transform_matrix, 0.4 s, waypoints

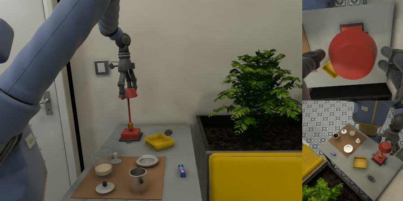R 598 198 1070, 1 0 -100, 59 80 1, 109, tips 0 -66 177, 15 65 178, -15 65 178. Base. Camera 297 -928 1279, 35 91 -22, 93 -37 -6
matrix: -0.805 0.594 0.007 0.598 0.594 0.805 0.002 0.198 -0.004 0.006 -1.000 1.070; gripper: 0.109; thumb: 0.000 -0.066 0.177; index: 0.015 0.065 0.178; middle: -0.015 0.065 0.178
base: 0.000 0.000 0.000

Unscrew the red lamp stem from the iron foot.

matrix: -0.810 0.587 0.006 0.597 0.587 0.810 0.003 0.198 -0.003 0.006 -1.000 1.066; gripper: 0.080; thumb: 0.000 -0.047 0.177; index: 0.015 0.050 0.179; middle: -0.015 0.050 0.179
